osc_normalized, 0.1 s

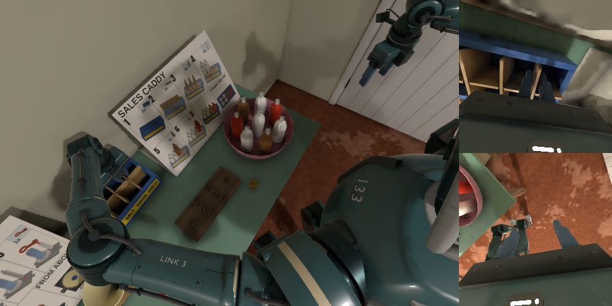R 366 -333 231, 1 0 -100, 0 -100 0, 70. L 540 483 68, 0 -1 -100, 47 -88 1, 15. Base. Camera 121 276 762, 41 -18 -89, -49 -87 -5

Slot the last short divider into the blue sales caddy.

[0.000, 0.000, 0.000, 0.000, 0.000, 0.000, -0.27, 0.000, 0.000, 0.000, 0.000, 0.000, 0.000, 0.54, 0.000, 0.000, 0.000]
